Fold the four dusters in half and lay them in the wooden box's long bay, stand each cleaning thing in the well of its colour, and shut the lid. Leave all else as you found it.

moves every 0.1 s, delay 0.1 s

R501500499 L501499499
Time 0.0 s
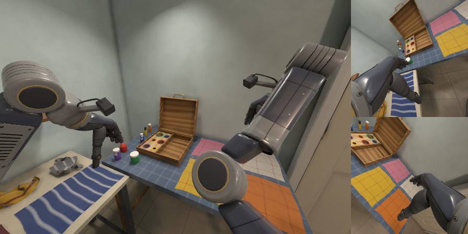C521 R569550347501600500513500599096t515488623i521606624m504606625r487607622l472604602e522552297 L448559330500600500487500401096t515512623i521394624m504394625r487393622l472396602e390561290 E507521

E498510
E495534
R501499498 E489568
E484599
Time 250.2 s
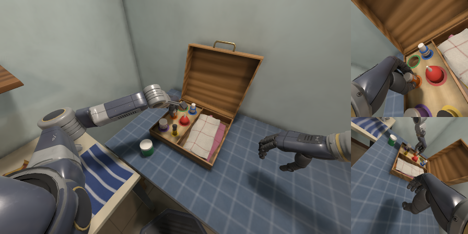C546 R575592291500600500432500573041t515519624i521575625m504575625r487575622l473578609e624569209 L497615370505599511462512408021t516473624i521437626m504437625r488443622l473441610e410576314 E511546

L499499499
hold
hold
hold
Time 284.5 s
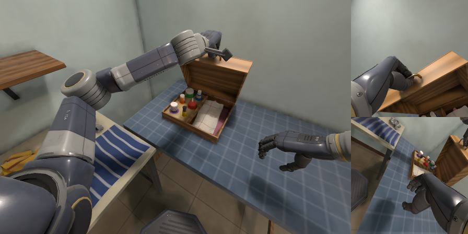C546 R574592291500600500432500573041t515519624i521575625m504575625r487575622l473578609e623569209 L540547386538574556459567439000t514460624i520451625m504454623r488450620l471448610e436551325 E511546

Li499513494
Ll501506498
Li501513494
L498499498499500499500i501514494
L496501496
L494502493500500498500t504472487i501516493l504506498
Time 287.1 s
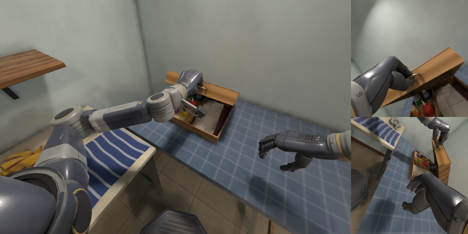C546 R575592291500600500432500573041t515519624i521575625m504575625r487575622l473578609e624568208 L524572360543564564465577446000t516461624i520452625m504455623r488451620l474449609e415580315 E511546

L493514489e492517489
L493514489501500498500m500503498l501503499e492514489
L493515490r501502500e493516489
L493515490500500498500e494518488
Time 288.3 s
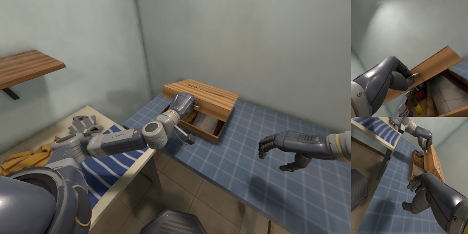C546 R575592291500600499432500573041t515519624i521575625m504575625r487575622l473578609e624569208 L519588353545560566467580450000t515461624i520452625m504455623r488453621l472449608e410596304 E511546

L497503496r500502499
L496507495
L496509495
L496510495e497505493
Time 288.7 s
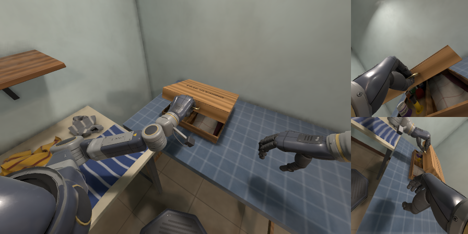C546 R574592291500600500432500573041t515519624i521575625m504575625r487575622l473578609e624569208 L518591352545560566467580450000t515461624i520452625m504455622r487453621l473449609e409599301 E511546

L496512495
L496512495r501503499
L496513495498500500500l500503499
L496513495
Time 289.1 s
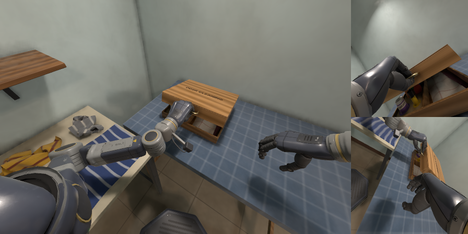C546 R575592291500600500432500573041t515519624i521575625m504575625r487575622l473578609e624569209 L517597350545560566467580450000t515461624i520452625m504455622r488454621l472449609e407603297 E511546

L496512495
L497512496
L497512496
L496513496e498506491
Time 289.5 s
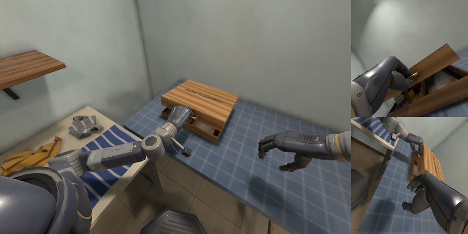C546 R575592291500600500432500573041t515519624i521575625m504575625r487575622l473578609e624569209 L516603349545561566466579449000t515461624i520452625m504455622r488454621l472449609e407607293 E511546

L497513496
L497512496
L497511496
L498509497
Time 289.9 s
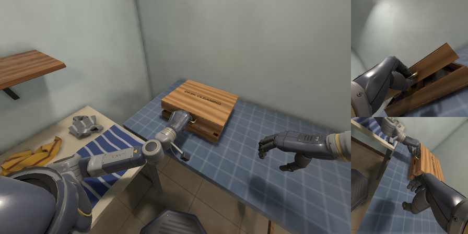C546 R575592291500600500432500573041t515519624i521575625m504575625r487575622l473578609e624569209 L516608348545561566466579449000t515460624i520452625m504455622r488454621l472449609e406609289 E511546

L498506497499499500500
hold
L498500498l501504499
L498499498499500499500
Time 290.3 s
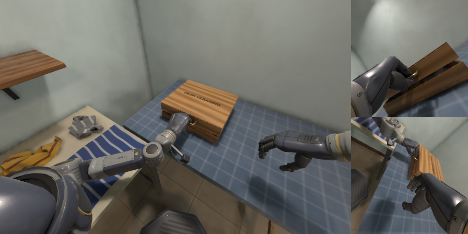C546 R575592291500600500432500573041t515519624i521575625m504575625r487575622l473578609e624569209 L515610348544561566466579449000t515460624i520452625m504455622r488454621l472448609e406610288 E511546

hold
Le499496503
Le497489510
Le496482517
Le496478520
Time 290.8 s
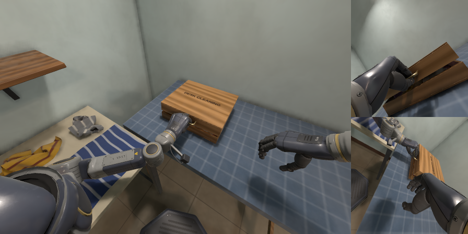C546 R575592291500600500432500573041t515519624i521575625m504575625r487575622l473578609e624569209 L515611348544561565466579449000t515460624i520452625m504455622r488454621l472449609e405606292 E511546

Le497480518
hold
hold
Lr500503498
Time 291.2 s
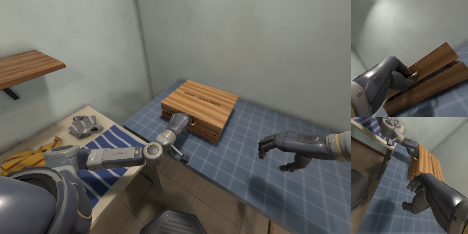C546 R574592291500600500432500573041t515519624i521575625m504575625r487575622l473578609e624569208 L515610348544561565466579449000t515460624i520452625m504455622r488454621l472449609e404601296 E511546

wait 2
L498499498
L498500498t506473488
L498501498r501503499
L498502498
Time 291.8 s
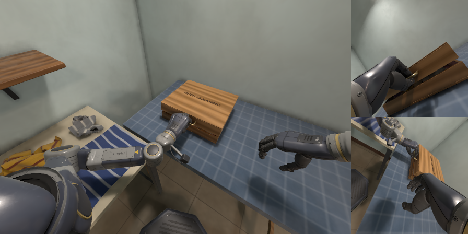C546 R575592291500600500432500573041t515519624i521575625m504575625r487575622l473578609e624569208 L515611348544561565466579449000t515460624i520452625m504455622r487454620l472449609e404601296 E511546

L498502498t506472487
L498502498i499516492
L498502498
L498502498
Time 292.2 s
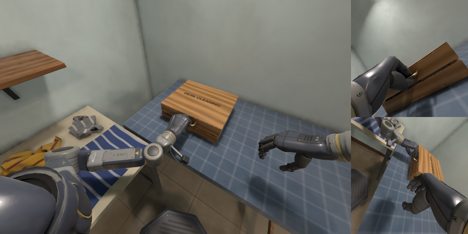C546 R575592291500600500432500573041t515519624i521575625m504575625r487575622l473578609e624569209 L515612348544561565466579449000t515460624i521452625m504455622r488455621l472449609e404602295 E511546

L498502498
L498502497
L498502497
L498503498i497516492r501504498e500498502
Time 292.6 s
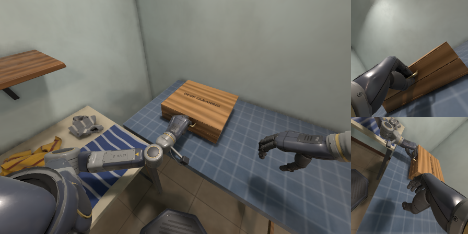C546 R575592291500600500432500573041t515519624i521575625m504575625r487575622l473578609e624569208 L515614348544561565466579449000t516460624i522453625m504455622r488455621l472449609e404603294 E511546

L498503498l502505498e500498502
L498504497i497517492e500501499
L499499499m501503499
Lt505474488i497519491
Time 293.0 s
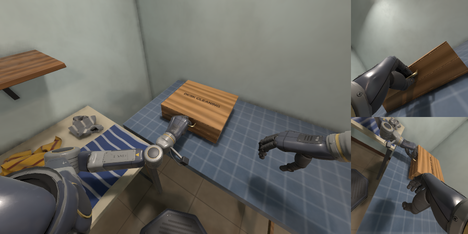C546 R575592291500600500432500573041t515519624i521575625m504575625r487575622l473578609e624569209 L515614348544561566466579449000t516459624i522451625m504455622r488455621l472448609e404602295 E511546

Li497519490
Lt505472487m500504498
hold
Li497518491
L498500497500500500500t504480492i498512494m500502499r501502499l501503499
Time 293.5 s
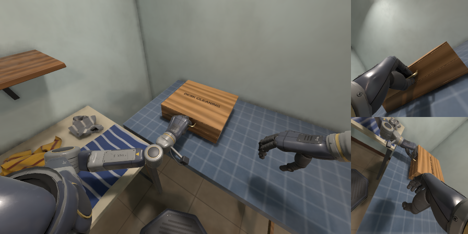C546 R575592291500600500432500573041t515519624i521575625m504575625r487575622l473578609e624569209 L515614348545561565466579449000t516460624i521453625m505456623r488455620l472449609e404602295 E511546

Lt501494498i499504498m500500499r500501500l500501500
L498500497t500501500i499500500m500499500r500499500l500499500
L498500496t500503500i500498500m500498500r500498500l500498500
L497500496500499500500t500504500i500497500m500497500r500497499l501499499
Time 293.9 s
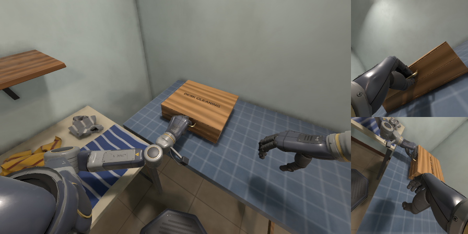C546 R575592291500600500432500573041t515519624i521575625m504575625r487575622l473578609e624569209 L515614347545561565466579449000t516461624i521450626m504455623r487453621l472447610e404602295 E511546

Lt500505500i500496499m500494500r500497499l501499499
Lt500508500i500489499m500488500r500488500l499490500
Lt500505500i500487500m500487501r500488500l500486500
Li500491501m500486502r500489499l500489500
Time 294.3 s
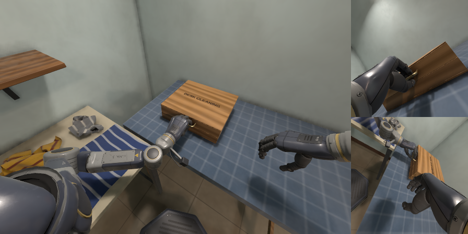C546 R575592291500600500432500573041t515519624i521575625m504575625r487575622l473578609e624569209 L515614347544561565466579449005t516467624i521445625m504448623r487447621l473443609e404602295 E511546

Li499497501m500493502r500494500l500497500
Lm500498501r500498500
Lt499500500i500501500
Ll500501500
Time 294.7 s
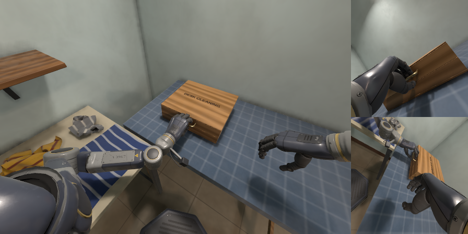C546 R575592291500600500432500573041t515519624i521575625m504575625r487575622l473578609e624569209 L515614347544561566466579449018t515470624i521437626m504437625r487436621l472434609e404602295 E511546

L500500501
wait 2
Rt500497500i500503500m500503500r500503500l500503500 L498497497t500501500i500499500m499498501r500499501l500499500
Rt500496500i500504500m500504500r500504500l500504500 L495494493t500505500i500496500m499494501r500496501l500496500
Rt500493500i500506500m500507500r500507500l500506500 L491489487i500495500m500494500r500495500l500495500
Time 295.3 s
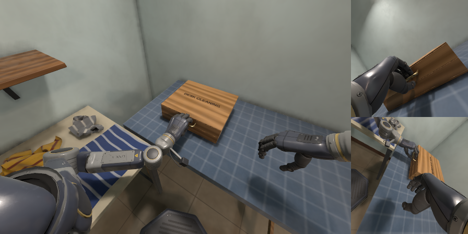C546 R575592291500600500432500573044t514517624i521576625m504576625r487577622l472579609e624569209 L514613346544561566466579449019t515470624i521436626m504436625r487435622l473434609e404602295 E511546

Rt501497500i500503500m500503500r500503500l500503500 L488485483m500496500
Rt501493500i500507500m500507500r500507500l501505500 L488482484498500501500t500509500i500491500m500492500r500491500l500491500
Rt500497500i500503500m500503500r500503500l500503500 L488480488496500502500t500504500i500496500m500497500r500496500l500496500e489479506
Rt500491500i500509500m500509500r500509500l500508499 L488476493494501504500t500511500i500490500m500490500r500490500l500490500
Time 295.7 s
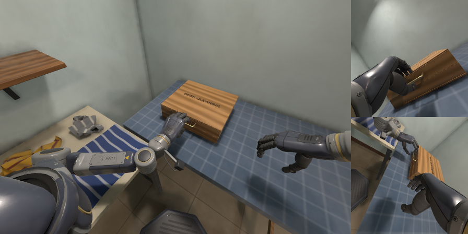C546 R575592291500600500432500573057t515511624i521583625m504583625r487584622l473586609e624569209 L510607340543563564465578447034t515478624i521428626m504428626r487428622l473425610e399599293 E511546

Rt500497500i500503500m500503500r500503500l500503500 L489473496492501506500t500503500i500498500m500498500r500498500l500498500
Rt500490500i500509500m500509500r500509500l500507498 L489471498491501507500t500510500i500490500m500490500r500490500l500491500
Rt500497500i500503500m500503500r500503500l500502499 L488471499491501507500t500502500i500498500m500498500r500498500l500496500e491441514
Rt500490500i500510500m500510500r500510500l500508496 L488472500491502506500t501510500i500490500m500490500r500490500l500490499
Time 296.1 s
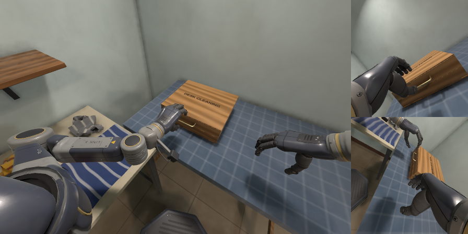C546 R575592291500600500432500573075t515502624i521592625m504592626r487592622l472593608e624569209 L503594339537575554457566438052t514487624i521419626m504419626r487419622l473416610e394575300 E511546

Rt500496500i500504500m500504500r500504500l500504498 L488474500491502506500t501503500i500498500m500498500r500498500l500498500
Rt500490499i500507500m500510499r500510500l500508497 L487476501492502506500t500510500i500490500m500490500r500490500l500495499
Ri500504500l500505498 L488478501493502505500t500516500i500485500m500485500r501486500l500491497
Ri500504500l500504498 L493487500t500516500i500484500m500484500r501486500l500489496e495477489
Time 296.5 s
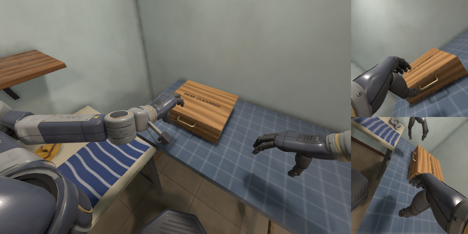C546 R575592291500600500432500573093t515493624i521600625m504601625r487602622l472601604e624569209 L498583339531584544449554433074t515497625i521408626m504409626r487408622l472409608e390550296 E511546

Rt500498500i500503500m500502500 L498496499r500490500l500491496e497508499
Ll500495498e500522504
Rt500497500i500504499m500503501r500503499l499504498 L497498500499500501500t500503499i499498499m501496499r500495500l499495497e499515501
L495493500497500502500l499496498e497500497
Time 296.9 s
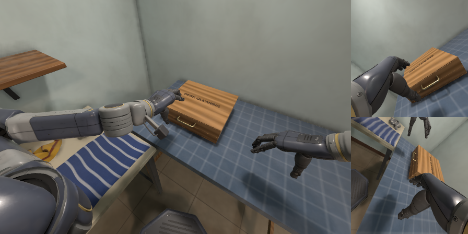C546 R575592291500600500432500573096t515490624i521603625m504604625r487604622l473601604e624569209 L497582339531585542449552432094t515508624i521399626m504398626r487398622l472400604e389554296 E511546

Rm500502500 L495491500497500502500t500504499i500495499m500495500r500495499l499496498e497493496
Le498495498
Lr500498500l500499499
hold
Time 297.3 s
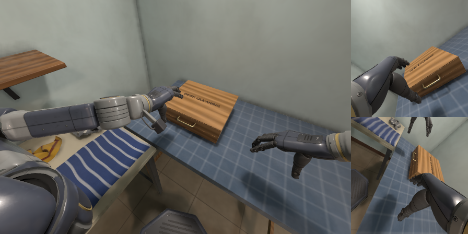C546 R575592291500600500432500573096t515488623i521606624m504606625r487606621l472604602e624569209 L496580339529587540448550431096t515512623i521395624m504394625r487393621l472396602e388552295 E511546

hold
hold
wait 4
L500499498
hold
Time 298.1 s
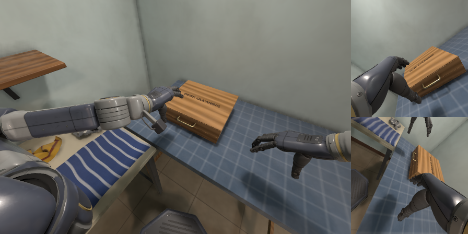C546 R575592291500600500432500573096t515488623i521606624m504606625r487606621l472604602e624569209 L496580339529587540448550431096t515512623i521394624m504393626r487393622l473399604e388552295 E511546

hold
hold
hold
hold
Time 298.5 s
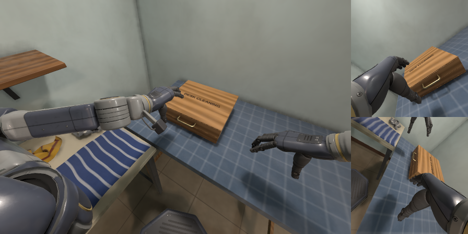C546 R575592291500600500432500573096t515488623i521606624m504606625r487606621l472604602e624569209 L496580339529587540448550431096t515512623i521394624m504393626r487393622l473399604e388552295 E511546

hold
hold
hold
hold
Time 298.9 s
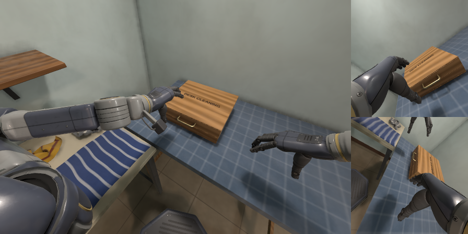C546 R575592291500600500432500573096t515488623i521606624m504606625r487606621l472604602e624569209 L496580339529587540448550431096t515512623i521394624m504393626r487393622l473399604e388552295 E511546

done
